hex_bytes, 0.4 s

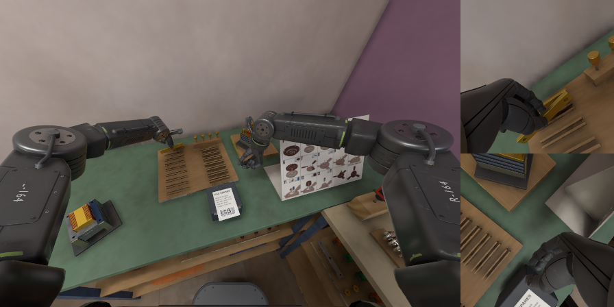R 47 464 391, -71 68 -17, 65 73 22, 14, tips 12 26 105, 20 52 106, 5 53 106, -8 34 56, -17 33 50. L -293 525 557, 5 100 -1, 40 -3 -91, 1, tips 13 -33 104, 20 -47 105, 5 -46 106, -8 -34 49, -18 -33 44. Base. Head 0 46. Camera 1466, 0 72 69, 100 0 0

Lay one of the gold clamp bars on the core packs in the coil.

8028177F380B800801D4D800800800800800800800800800800800800800800800818802801800800800FFF8008008008008008008008008008017F57EC7FC7F27F9800830859800800
